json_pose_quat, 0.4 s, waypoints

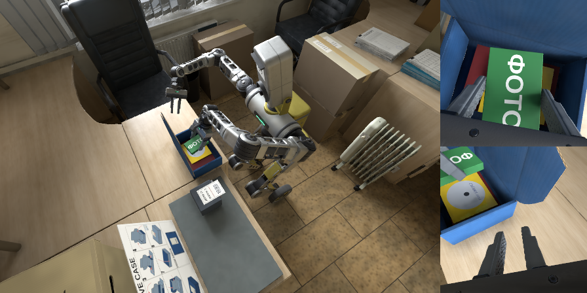R 436 -340 908, 47 57 -67, 88 -35 32, 24. L 416 -120 869, 47 1 -88, 6 -100 2, 76. Base. Camera 577 486 1806, -23 -47 -85, -87 49 -4
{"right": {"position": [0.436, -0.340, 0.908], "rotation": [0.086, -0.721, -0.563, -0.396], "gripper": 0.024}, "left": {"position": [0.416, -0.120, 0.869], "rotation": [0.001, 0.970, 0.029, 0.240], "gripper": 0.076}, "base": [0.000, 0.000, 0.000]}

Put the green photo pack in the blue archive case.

{"left": {"position": [0.423, -0.123, 0.808], "rotation": [-0.003, 0.971, 0.011, 0.240], "gripper": 0.067}}
